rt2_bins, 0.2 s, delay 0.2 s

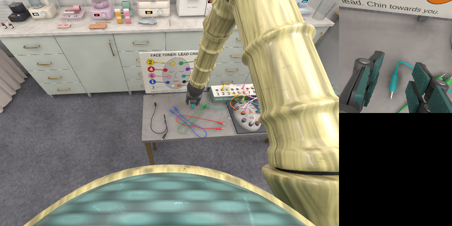R 784 -145 54, 41 -7 -91, -16 -99 0, 44. Base. Camera 125 -1 810, 60 0 -80, 0 -100 0

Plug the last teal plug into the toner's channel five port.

0 129 126 123 128 128 148 209 128 128 128
